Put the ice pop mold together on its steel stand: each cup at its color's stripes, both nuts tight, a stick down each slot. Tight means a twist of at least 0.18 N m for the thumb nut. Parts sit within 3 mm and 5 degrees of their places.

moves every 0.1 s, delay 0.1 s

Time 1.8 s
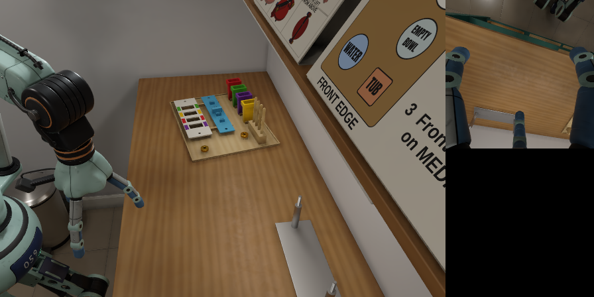C538 R442629363500600500510500599142t500418647i571541647m429541647e365553403

hold
B505501504
B516502514
B531504526
B544506537
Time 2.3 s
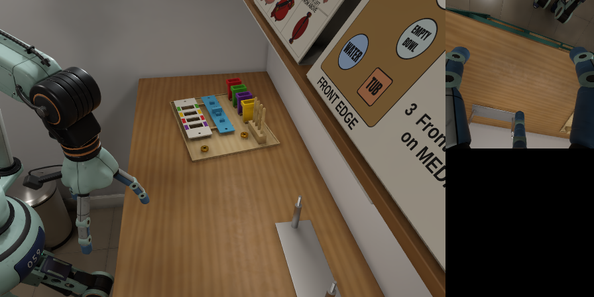C538 R446629366501600500507500600142t500418647i571541647m429541647e368553403

B553508545
B556509547
B553509545
B544507538
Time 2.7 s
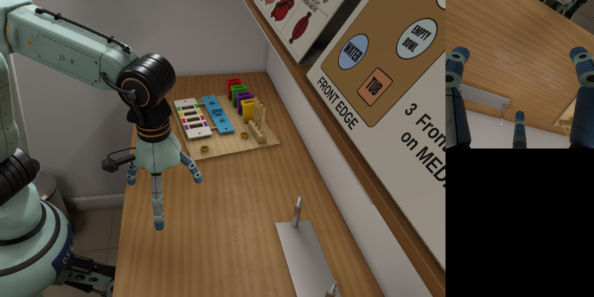C538 R475629381500600500494500600142t500418647i571541647m429541647e390553407

B532505528
B517503515
hold
hold
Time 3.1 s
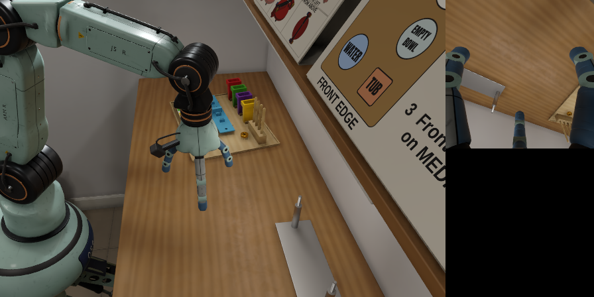C538 R489629391500600499487501599142t500418647i571541647m429541647e406553411

hold
hold
hold
hold
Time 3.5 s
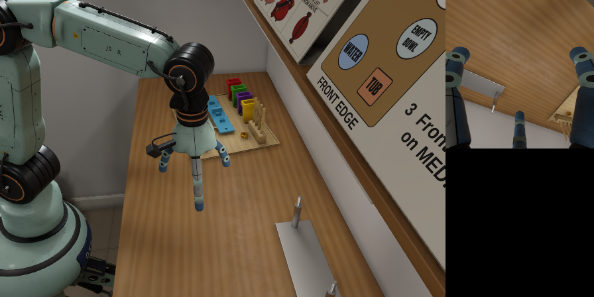C538 R488629390500600500487500599142t500418647i571541647m429541647e405553411

hold
R500499500
Re499505500
Re499510501
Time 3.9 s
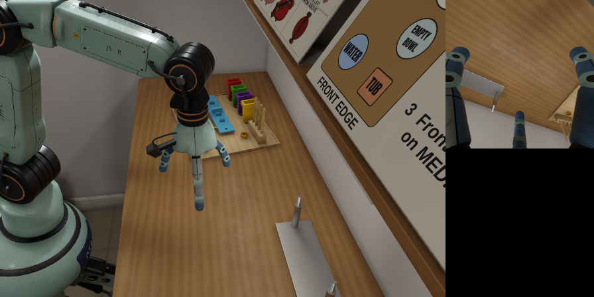C538 R488629390500600500487500599142t500418647i571541647m429541647e405553411

Re499512501
R500500500e499510501
Re500507500
hold
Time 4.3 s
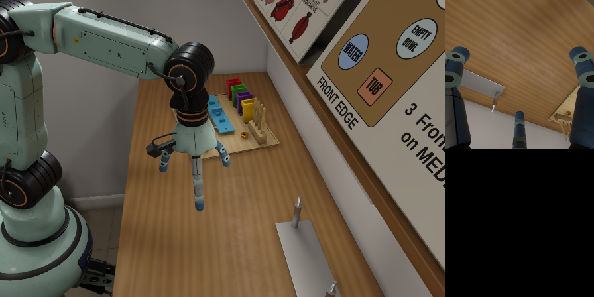C538 R488629390500600500487500599142t500418647i571541647m429541647e404558411

hold
hold
hold
R498504513t500505500i496498500m504498500
R496508527500501500500
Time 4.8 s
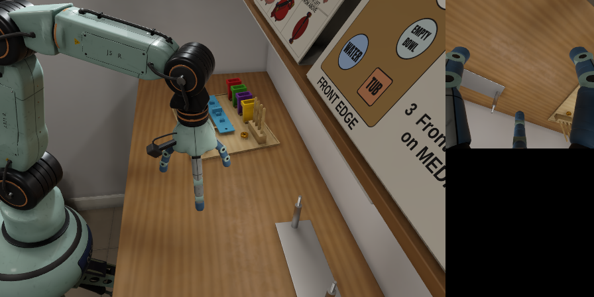C538 R488629391500600500487500599142t500418647i571541647m429541647e404558411

R493511541500502500500i496498500m504498500
R492514551500503500500t500504501i495497502m505497502
R491517558500504500500t500514503i481489504m519489504
R491518562501504500500t500503501i495497501m505497501
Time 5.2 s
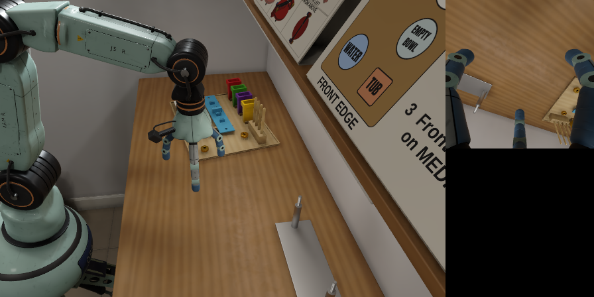C538 R485636413500600498492502600127t500427648i562536649m438536649e400557413

R491518564501504500500t500510502i486492502m514492502
R490518563501504500500t500492498i511506497m490506497
R490518563502505500500i510506497m490506497
R490518563502505500500
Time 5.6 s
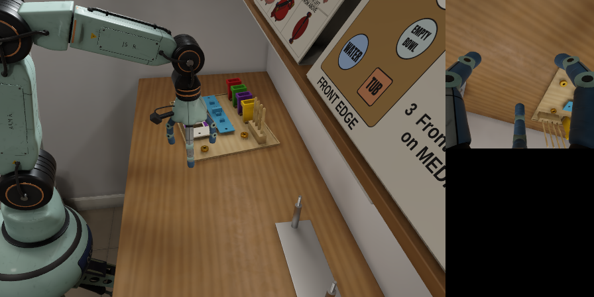C538 R481643438500600498497502600119t500429649i558533649m443533649e401557413

R491518563501505501500
R491519564501505501500
R491519564501505500500
R490518564502505500500
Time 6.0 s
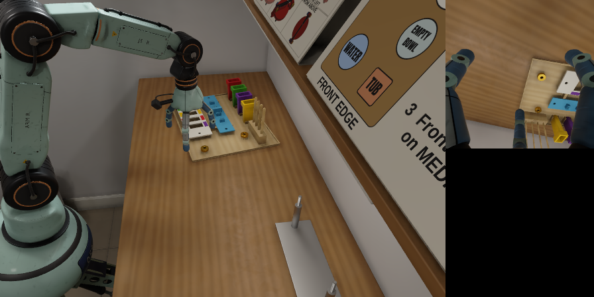C538 R477652469500600498506502600135t500424647i565538647m435538647e411560421

R490519564502505500500
R491519563501505500500
R491519564501505500500
R491519564501505500500
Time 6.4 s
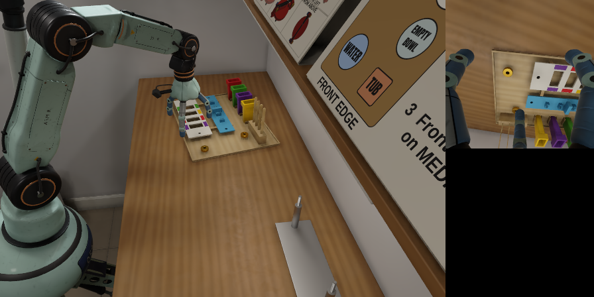C538 R473660497500600499514501599136t500424647i565538647m434538647e420567436

R491519563501504500500
R491519562502504500500
R492520555502504500500
R494520547501503500500
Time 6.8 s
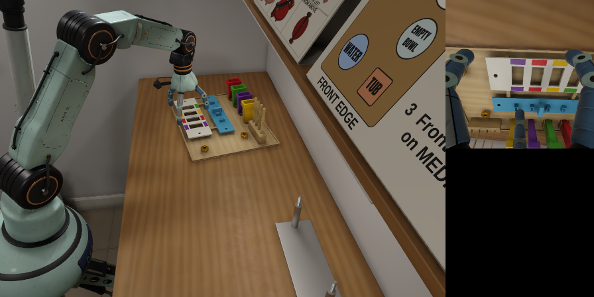C538 R469668523500600499520501598136t500424647i565538647m434538647e425578454

R496520532
R498519517501501500500
R500511506
hold
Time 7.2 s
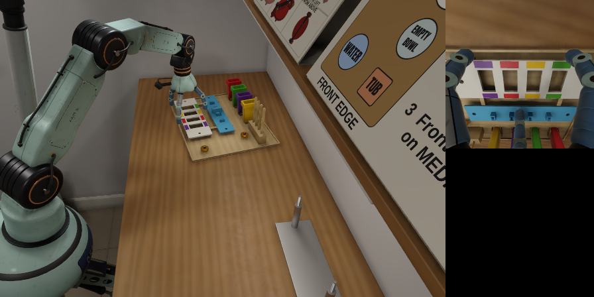C538 R468675533500600499521501598136t500424647i565538647m434538647e427584462

R500501500
hold
R500500500
hold
R501504501
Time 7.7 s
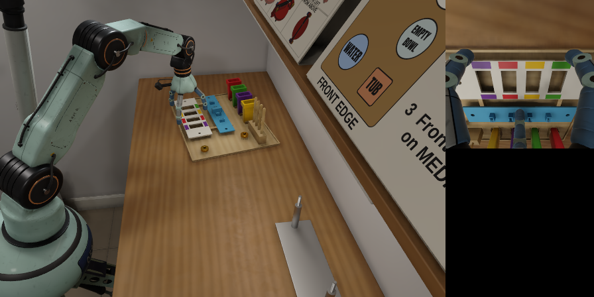C538 R468675533500600500521500598136t500424647i565538647m434538647e427584462

R503513503
R504518503500500499500
R502517502
R500512500
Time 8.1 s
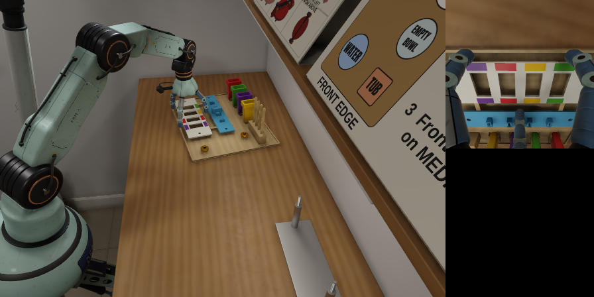C538 R469681534501600500521500598136t500424647i565538647m434538647e428587464

hold
hold
hold
Rt500505500i496497500m504497500
